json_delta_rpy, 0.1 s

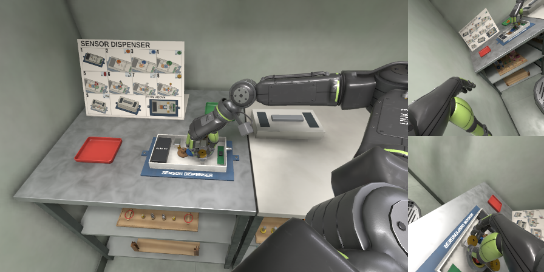R 412 -279 877, 2 0 -100, 49 87 1, 18, tips 17 30 124, 24 64 126, 6 63 126, -10 42 56, -22 42 51. L 267 415 1075, 0 0 -100, -85 53 0, 96, tips 15 12 123, 21 -106 124, 4 -106 125, -13 -107 122, -28 -104 102. Base. Head -36 45. Camera 86 -47 1346, 57 -41 -71, -59 -81 0

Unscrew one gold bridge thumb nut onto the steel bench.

{"right": {"position": {"x": 0.4, "y": 0.0, "z": 0.0}, "rotation": {"roll": -0.5, "pitch": 0.1, "yaw": 10.3}, "grip": 0.04, "thumb": {"thumb_x": -1.4, "thumb_y": -0.4, "thumb_z": -0.6}, "ring": {"ring_x": -0.9, "ring_y": 1.6, "ring_z": -0.2}}}
